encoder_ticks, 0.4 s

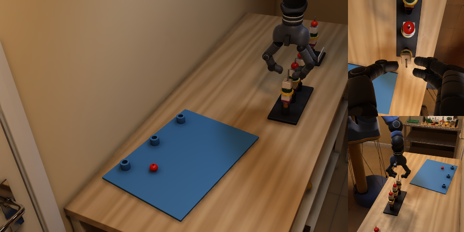R joints 11 137 -80 99 -23 38 -63, 130 -999 170, 0 0 -100, -83 55 0, 33, tips 0 -28 158, 15 27 160, -15 27 160. Torso joints 672. Base. Camera 545 177 897, -3 -81 -58, -99 9 -8
2175,3610,1143,3172,1785,2475,1327,33,0,-28,158,15,27,160,-15,27,160,672,0,0,2048

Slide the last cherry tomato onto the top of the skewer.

2142,3631,1235,3200,1753,2482,1381,33,0,-28,158,15,27,160,-15,27,160,671,0,0,2048
